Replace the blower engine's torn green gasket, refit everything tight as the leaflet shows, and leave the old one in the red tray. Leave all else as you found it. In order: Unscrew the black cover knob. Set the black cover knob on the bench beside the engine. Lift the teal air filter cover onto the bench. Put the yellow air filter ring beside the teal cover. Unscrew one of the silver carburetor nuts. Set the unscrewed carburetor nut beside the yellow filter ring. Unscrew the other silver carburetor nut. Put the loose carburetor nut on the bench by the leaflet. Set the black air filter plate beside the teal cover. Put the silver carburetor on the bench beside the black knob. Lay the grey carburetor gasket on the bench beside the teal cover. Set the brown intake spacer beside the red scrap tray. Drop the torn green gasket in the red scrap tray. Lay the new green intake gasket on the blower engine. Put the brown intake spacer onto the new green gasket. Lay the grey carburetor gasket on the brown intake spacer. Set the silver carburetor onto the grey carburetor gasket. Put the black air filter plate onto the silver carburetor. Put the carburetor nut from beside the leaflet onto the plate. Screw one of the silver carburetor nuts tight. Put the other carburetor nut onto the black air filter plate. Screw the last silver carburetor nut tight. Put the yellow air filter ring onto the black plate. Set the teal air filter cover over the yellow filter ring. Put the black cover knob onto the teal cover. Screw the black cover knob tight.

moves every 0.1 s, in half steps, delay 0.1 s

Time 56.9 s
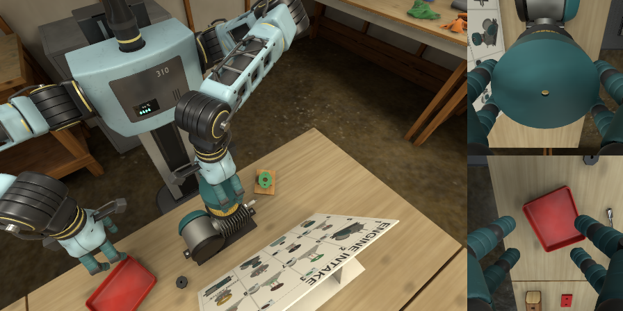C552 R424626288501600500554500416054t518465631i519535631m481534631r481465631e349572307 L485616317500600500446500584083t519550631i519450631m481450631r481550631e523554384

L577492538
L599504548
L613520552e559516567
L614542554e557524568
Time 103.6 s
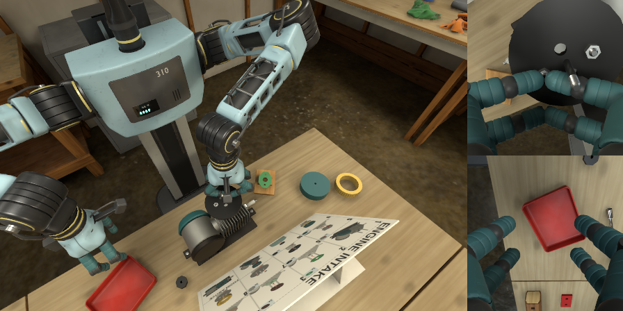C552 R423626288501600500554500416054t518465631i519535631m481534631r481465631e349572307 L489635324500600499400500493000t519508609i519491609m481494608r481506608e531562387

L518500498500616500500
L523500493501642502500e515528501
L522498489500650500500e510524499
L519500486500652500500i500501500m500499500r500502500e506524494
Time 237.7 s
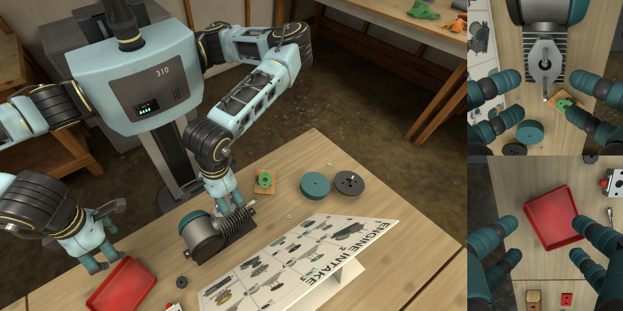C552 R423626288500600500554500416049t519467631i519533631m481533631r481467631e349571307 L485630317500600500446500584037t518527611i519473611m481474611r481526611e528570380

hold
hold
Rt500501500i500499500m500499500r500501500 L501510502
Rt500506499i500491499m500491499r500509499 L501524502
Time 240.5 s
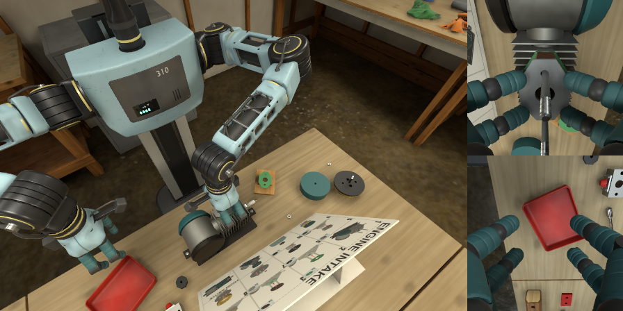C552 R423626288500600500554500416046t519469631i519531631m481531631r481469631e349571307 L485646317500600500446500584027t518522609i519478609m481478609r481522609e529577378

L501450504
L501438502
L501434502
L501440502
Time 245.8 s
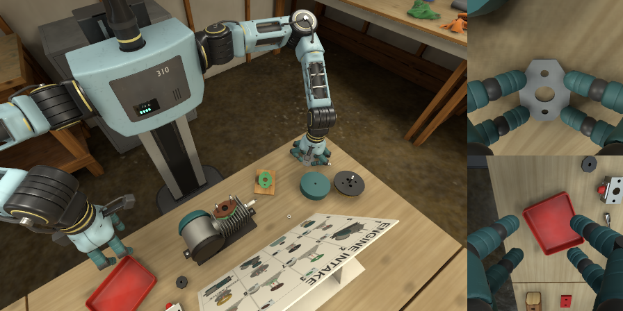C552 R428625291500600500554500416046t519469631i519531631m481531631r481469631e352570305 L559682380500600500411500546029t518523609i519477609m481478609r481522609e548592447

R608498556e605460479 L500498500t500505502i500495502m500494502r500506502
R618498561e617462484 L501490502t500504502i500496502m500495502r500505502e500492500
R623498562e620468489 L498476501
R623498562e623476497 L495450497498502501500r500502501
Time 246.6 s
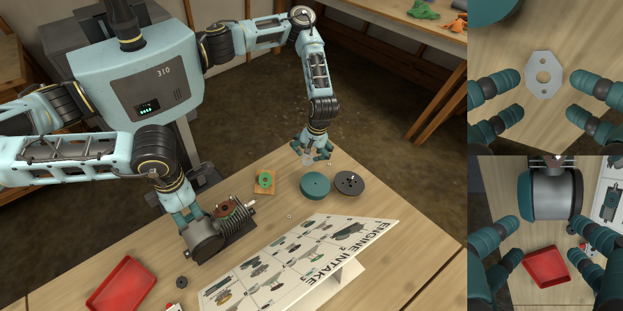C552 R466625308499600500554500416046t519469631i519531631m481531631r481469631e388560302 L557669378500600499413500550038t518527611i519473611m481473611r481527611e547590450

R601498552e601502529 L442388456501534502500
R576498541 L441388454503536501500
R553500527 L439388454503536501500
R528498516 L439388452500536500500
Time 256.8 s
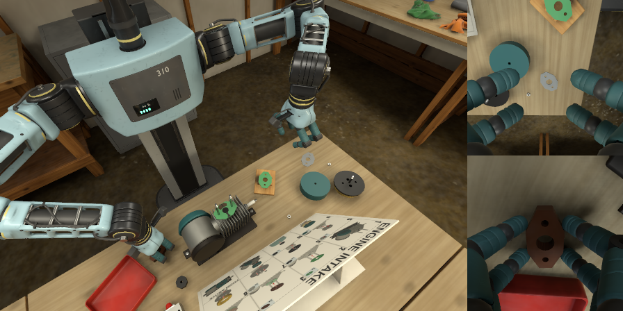C552 R432676300500600500589500455033t519475630i519525631m481525630r481475631e364586298 L535626360499600500446500584040t518528612i519472612m481472612r481528612e550577435

R499498503i500503501
Ri500501500
hold
R498494501
R498488501
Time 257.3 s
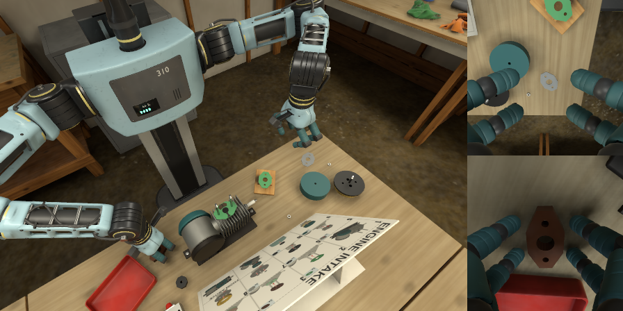C552 R432676300500600500589500455044t519470631i519530631m481530631r481470631e364586298 L535626360499600500446500584040t518528612i519472612m481472612r481528612e550577435

R498474501
R499462503
R499456503
R501460502
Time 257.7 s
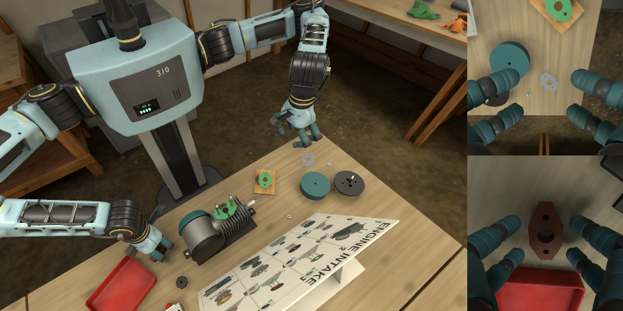C552 R432672300500600500589500454044t519470631i519530631m481530631r481470631e362585298 L535626360499600500446500584040t518528612i519472612m481472612r481528612e550577435

R498472501
R498484501
hold
hold
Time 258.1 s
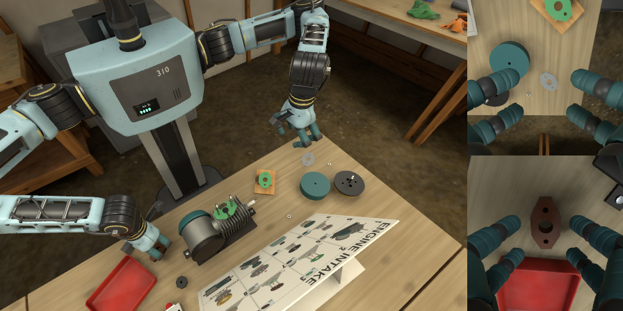C552 R432667300500600500589500454044t519470631i519530631m481530631r481470631e361584299 L535626360499600500446500584040t518528612i519472612m481472612r481528612e550577435

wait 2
Rt500495502i500505502m500505501r500495501
Rt500483503i500517503m500517502r500483502
Rt499472501i500528502m500529501r500471501
Rt499470498i500530499m500531499r500469499
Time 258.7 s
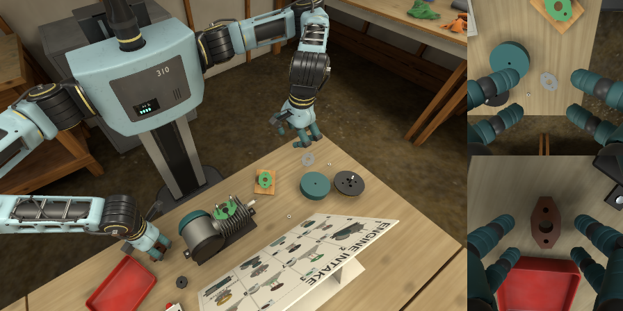C552 R432667300500600500589500455064t519460634i519539633m481539633r481461633e361584299 L535626360499600500446500584040t518528612i519472612m481472612r481528612e550577435

Ri500522497
Rt500490498
hold
Rm500502499r500498499
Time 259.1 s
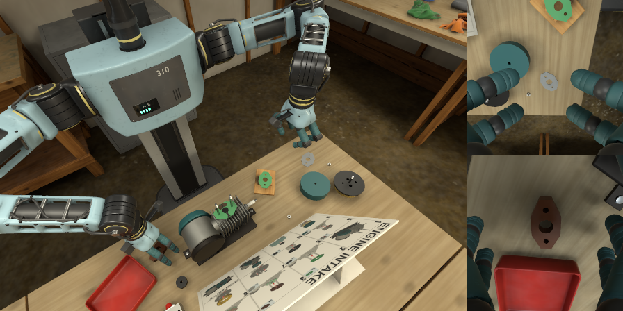C552 R432667300500600500589500455112t518434631i519565631m481565632r481435632e361584299 L535626360499600500446500584040t518528612i519472612m481472612r481528612e550577435

R500496500t500506500i500494500m500495499r500505499
R501488502t500512500i500488500m500489499r500511499
R503474503t500511500i500488500m500489500r500511500
R508448504500502500500t500511500i500489500m500489500r500511500
R512422505500504500500t500511500i500489500m500488500r500511500e499470504
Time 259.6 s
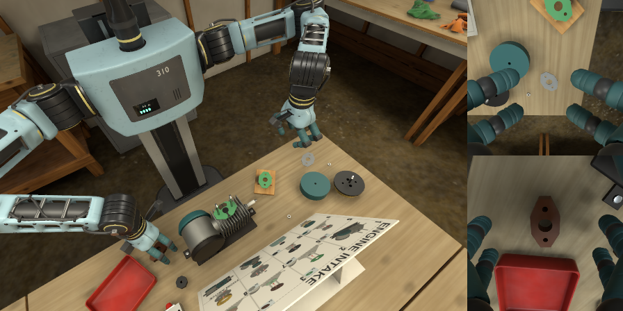C552 R432666300500600500589500455095t518444631i519556631m481557631r481443631e361583299 L535626360499600500446500584040t518528612i519472612m481472612r481528612e550577435

R519400508500506500500t500511497i500489495m500489498r500511498e506460505
R531388511500510500500t500511490i500489490m500489492r500511492e518452503
R555396520502516499500t500515484i500484484m500487486r500513486
R581412529502524499500t500514484i500485484m500484483r500516483
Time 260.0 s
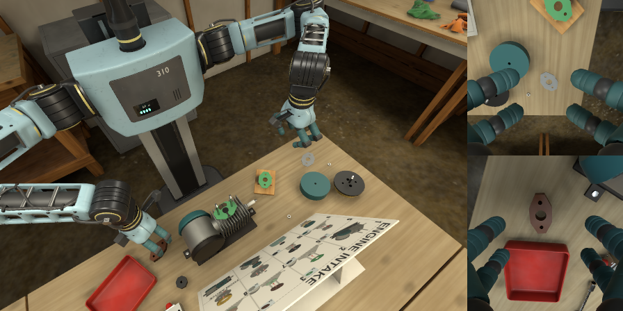C552 R435652301500600500588500452069t518458628i519543628m481544629r481456629e361578300 L534626360499600500446500584040t518528612i519472612m481472612r481528612e550577435

R601430535500528500500t500510489i500489488m500487486r500513486
R611438540500532500500t500501500i500497499m500497498r500504498
R614442541500532500500t500502498i500498497m500497496r500503496e618462502
R615446543501534497500t500503498i500495498m500496498r500504498e617464511
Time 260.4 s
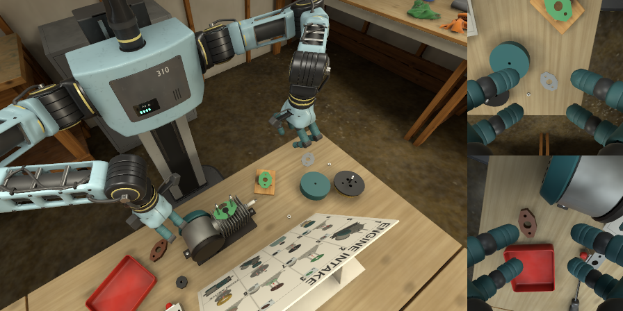C552 R450639306500600500580500440041t519471613i519528613m481529614r481471614e375571298 L535626360500600500446500584040t518528612i519472612m481472612r481528612e550577435

R616454543499534498500t500508495i500489494m500489495r500511495e617468519
R616464543499534498500t500501499i500499499m500498499r500502499e617478526
R611478540499532498500t500503498i500495497m500494496r500506496e612488529
R599490535499528498500t500497501i500505501m500504500r500496500
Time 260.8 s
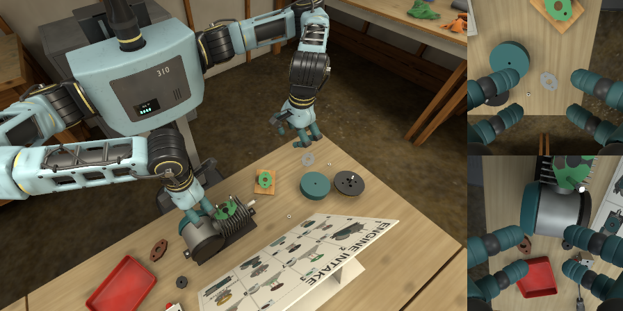C552 R469631312499600500567501426030t519476611i519522610m481523611r481477611e394565300 L535626360500600500446500584040t518528612i519472612m481472612r481528612e550577435

R576498528499522498500m500504500r500496500
R550502520501516496500t500497501
R526502510
hold
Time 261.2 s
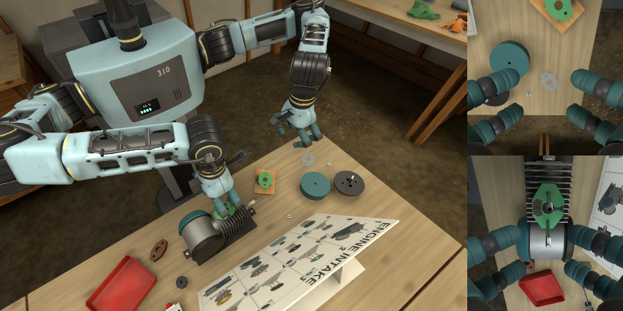C552 R483629317499600500556501417036t519474611i519526611m481526611r481474611e409565305 L535626360499600500446500584040t518528612i519472612m481472612r481528612e550577435

hold
hold
hold
hold
hold
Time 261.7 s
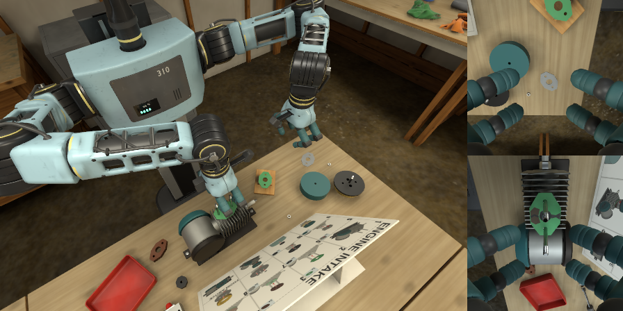C552 R485630318501600500554500416037t519473611i519527611m481527611r481473611e409565305 L535626360499600500446500584040t518528612i519472612m481472612r481528612e550577435

R496500499
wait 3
R496508501
R496520501499500503500
R496538501
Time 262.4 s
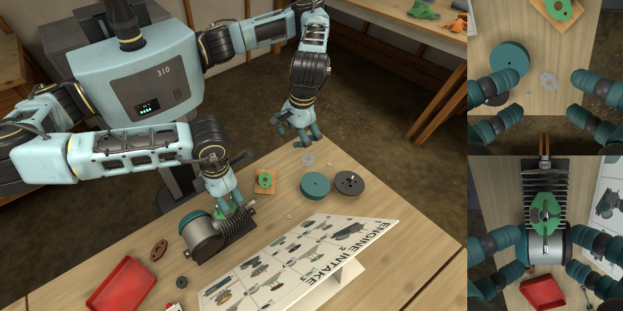C552 R485630317501600500554500416037t519473611i519527611m481527611r481473611e409565305 L535626360499600500446500584040t518528612i519472612m481472612r481528612e550577435

R496554501
R496564501
R496570501e510524497
R496566501
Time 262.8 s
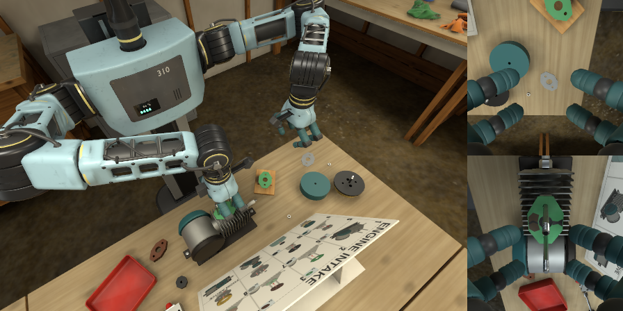C552 R485638317499600500554500416037t519473611i519527611m481527611r481473611e411569304 L535626360499600500446500584040t518528612i519472612m481472612r481528612e550577435

R496558501
R496544501
R498532501
R498518501
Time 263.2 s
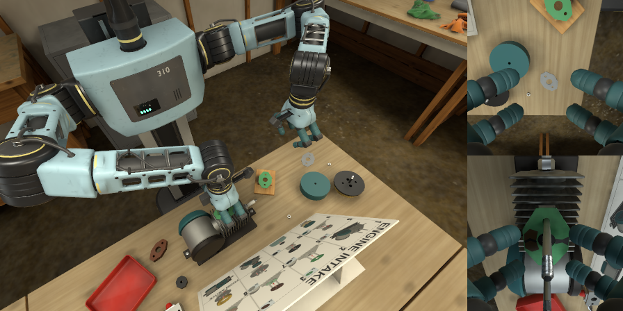C552 R485648318499600500554500416037t519473611i519527611m481527611r481473611e412572304 L535626360499600500446500584040t518528612i519472612m481472612r481528612e550577435

hold
hold
hold
Rt500504498i500497498m500497498r500503498
Rt500508498
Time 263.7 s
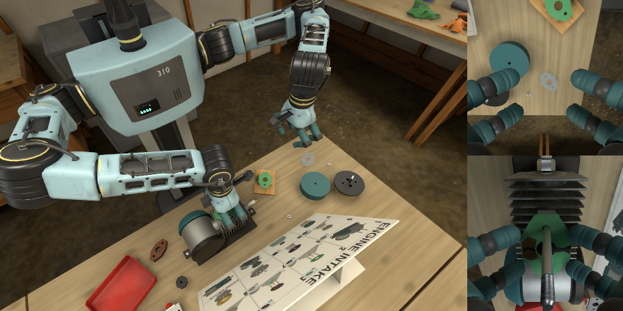C552 R485650318499600500554500416037t519473611i519527611m481527611r481473611e413573304 L535626360499600500446500584040t518528612i519472612m481472612r481528612e550577435

Rt500503498
Rt500504499i500497499m500497499r500503499
Rt500501500i500496500m500500499r500505500
Rt500502499i500498499m500499499r500502499
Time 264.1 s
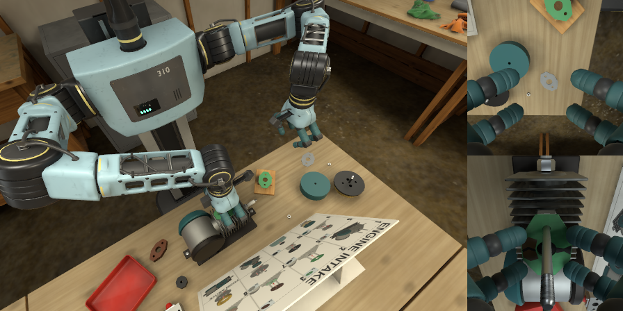C552 R485650318499600500554500416030t519478609i519524609m481524609r481476609e413573304 L535626360499600500446500584040t518528612i519472612m481472612r481528612e550577435

Rt500504498i500495497m500495498r500504498
Rt500505496i500492495m500492496r500506496
Rt500506496i500491495m500491496r500507496
R496492501
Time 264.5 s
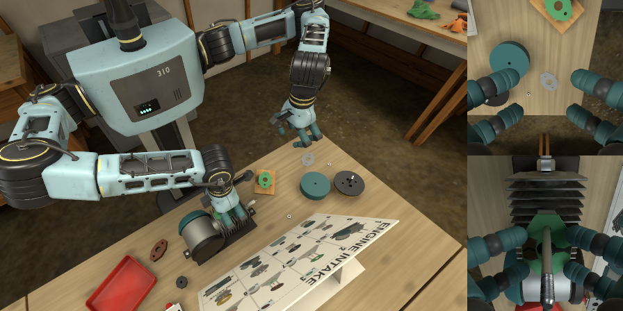C552 R485650317499600500554500416029t519479609i519524610m481524609r481478609e413573304 L535626360499600500446500584040t518528612i519472612m481472612r481528612e550577435

R496484501t500504498i500494496m500494497r500504497
R498474501
R498464501
R498450501
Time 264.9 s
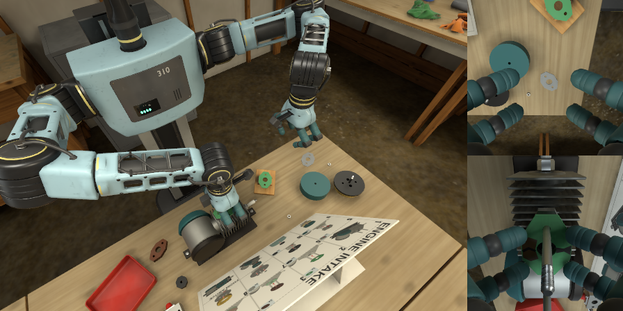C552 R485648317499600500554500416029t519478609i519524609m481524609r481478609e412573304 L535626360499600500446500584040t518528612i519472612m481472612r481528612e550577435

R496438501
R496430501
R496430501e494470508
R498438501i500493496r500505497
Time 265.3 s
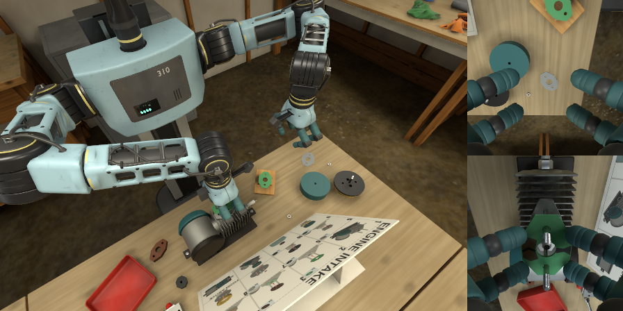C552 R485639318500600500554500416029t519478609i519524609m481524609r481478609e411569304 L535626360499600500446500584040t518528612i519472612m481472612r481528612e550577435

R498452501i500494497m500494498r500504498
R498470501
hold
hold
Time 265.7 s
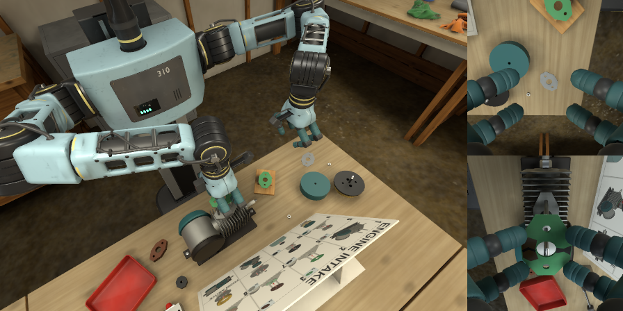C552 R485631318500600500554500416029t519478609i519524609m481524609r481478609e410565305 L535626360499600500446500584040t518528612i519472612m481472612r481528612e550577435

hold
hold
R488496495500494500500
R477492488499486498500
R457490476499470498500
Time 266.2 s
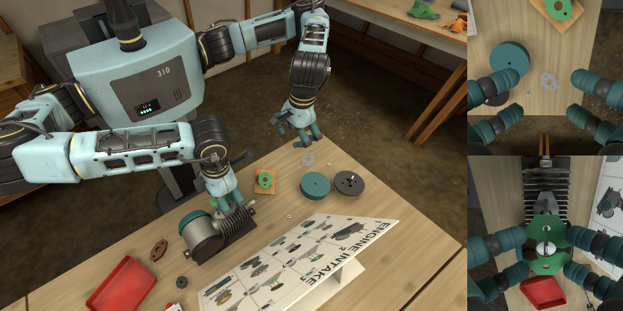C552 R485630317499600500555500416029t519478609i519524609m481524609r481478609e410565305 L535626360499600500446500584040t518528612i519472612m481472612r481528612e550577435

R438490463499452498500
R415500450500434500500e417510470
R398514438501420502500t500505497i500493496m500493497r500506497e400518469
R388532433501414502500i500492495m500492496e392528471
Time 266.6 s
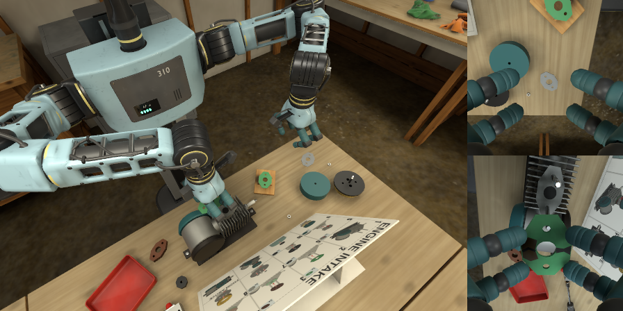C552 R476629312501600499572499431029t519478609i519524609m481524609r481478609e400566301 L535626360499600500446500584040t518528612i519472612m481472612r481528612e550577435

R384548432501410502500t500506497i500491495r500507496e390540476
R384556432501410502500e390542485
R384562432501410502500e391546493
R386562431499412503500e396542502
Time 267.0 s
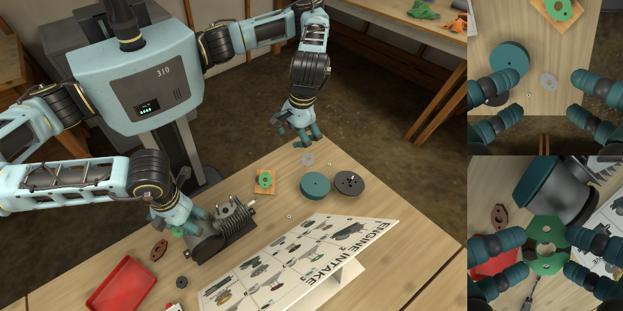C552 R458635301501600500597499474029t519478609i519523609m481524609r481478609e382571297 L535626360499600500446500584040t518528612i519472612m481472612r481528612e550577435

R386564433499412503500e400542509
R386564433499412503500e404540516
R386564433499410503500e406542522
R386562431499410503500e416538525
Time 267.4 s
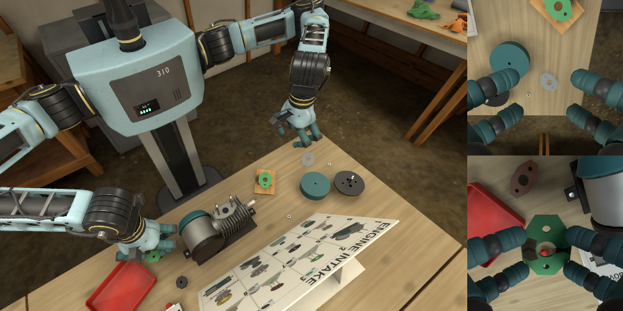C552 R440645290501600500597499523029t519478609i519523609m481524609r481478609e364578299 L535626360499600500446500584040t518528612i519472612m481472612r481528612e550577435

R388560433499414503500e423534529
R399556440499422503500e436524529
R413548450498434501500 Le499496498
R435534462498450501500e468518517
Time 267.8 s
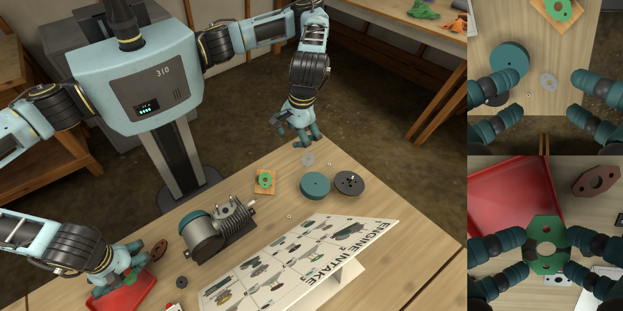C552 R422655279501600500575499566029t519478609i519523609m481524609r481478609e351584303 L534626360499600500446500584040t518528612i519472612m481472612r481528612e550578435

R454524475499466503500e478514511
R474514485499480503500e489510506
R488506495
Rt500505498i500493496m500493497r500505498
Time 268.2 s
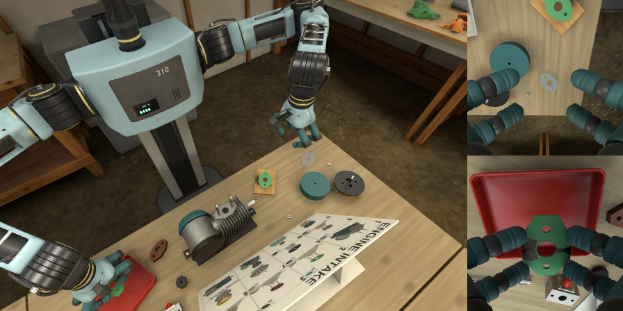C552 R413660274500600500557500582029t519478609i519523609m481524609r481478609e346586306 L534626360499600500446500584040t518528612i519472612m481472612r481528612e550577435

Rt500504498i500494496m500494497r500504498
Ri500494497
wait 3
R503498501
hold
